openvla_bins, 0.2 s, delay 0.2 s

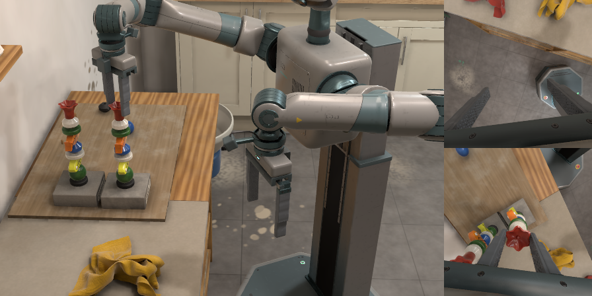R -288 -112 1786, 0 85 53, 75 35 -56, 50. L 97 143 1426, 0 85 53, -38 -49 79, 128. Base. Camera 2018, 0 -85 -52

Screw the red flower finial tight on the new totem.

128 128 128 128 198 172 80 128 128 128 128 128 128 255 128 128 128
